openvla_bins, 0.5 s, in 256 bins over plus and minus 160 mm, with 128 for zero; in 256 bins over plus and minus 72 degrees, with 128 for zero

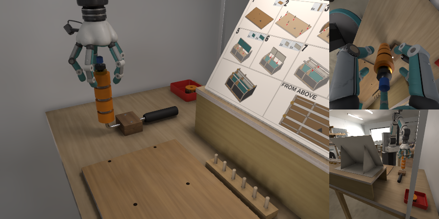R -175 -94 770, 1 89 45, 99 -6 10, 84, tips 0 -50 147, 48 -15 146, 29 41 146, -29 40 146, -48 -15 146. Base. Camera 455, 0 -89 -45

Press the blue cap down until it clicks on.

128 142 135 128 128 128 137 128 128 128 128 128 128 128 128 128 128 128 128 128 128 128 128 128 128
